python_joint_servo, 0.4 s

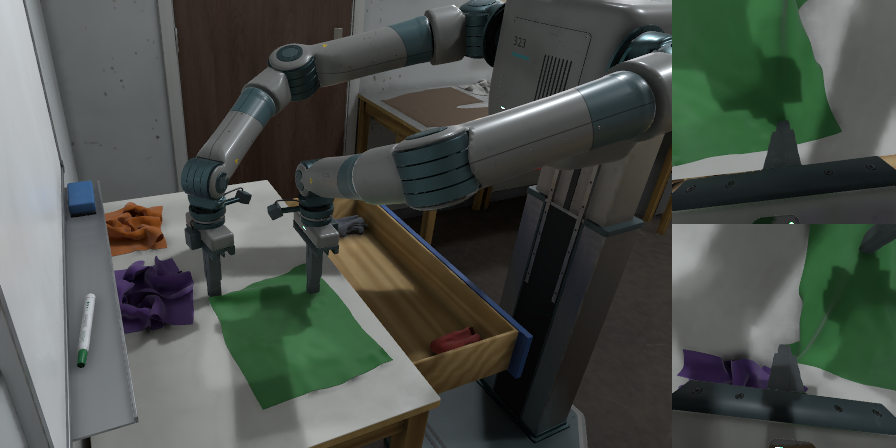R joints 77 21 -106 61 -90 66 -148, 725 -179 794, 0 1 -100, -17 98 1, 0. L joints 78 -2 -113 83 80 -66 90, 526 -114 793, 0 0 -100, 0 -100 0, 0. Torso joints 778. Base. Camera 911 714 1469, -40 -77 -49, -90 44 5
right.servo_j([1.347, 0.358, -1.858, 1.056, -1.578, 1.144, -2.586])
right.gripper.move(0.000)
left.servo_j([1.367, -0.039, -1.977, 1.446, 1.392, -1.156, 1.562])
left.gripper.move(0.000)
torso.move(0.778)
base.move(0.000, 0.000, 0.000)

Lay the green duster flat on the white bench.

right.servo_j([1.343, 0.357, -1.859, 1.050, -1.579, 1.142, -2.586])
left.servo_j([1.368, -0.026, -1.992, 1.503, 1.375, -1.152, 1.612])
